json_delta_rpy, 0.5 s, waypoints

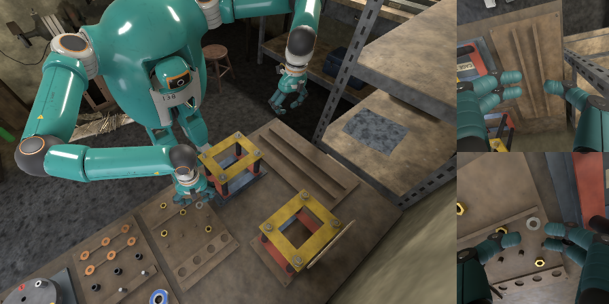R 472 -166 38, 0 0 -100, 35 94 0, 29, tips 0 -24 129, 12 22 131, -12 22 131. L 454 241 176, 1 -1 -100, 26 97 0, 27, tips 0 23 129, 12 -22 130, -12 -22 130. Base. Camera 794 -251 705, -49 34 -80, 62 79 -5

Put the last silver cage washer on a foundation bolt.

{"right": {"position": {"x": 1.3, "y": 0.0, "z": -39.0}, "rotation": {"roll": 0.0, "pitch": 0.0, "yaw": 0.1}, "thumb": {"thumb_x": 0.0, "thumb_y": -0.1, "thumb_z": 0.0}, "index": {"index_x": 0.0, "index_y": 0.8, "index_z": -0.1}, "middle": {"middle_x": 0.0, "middle_y": -0.2, "middle_z": 0.0}}, "left": {"position": {"x": 0.0, "y": 0.0, "z": -0.2}, "thumb": {"thumb_x": 0.0, "thumb_y": 0.2, "thumb_z": 0.8}, "index": {"index_x": 0.0, "index_y": -0.1, "index_z": -0.1}, "middle": {"middle_x": 0.0, "middle_y": 0.2, "middle_z": 0.4}}}
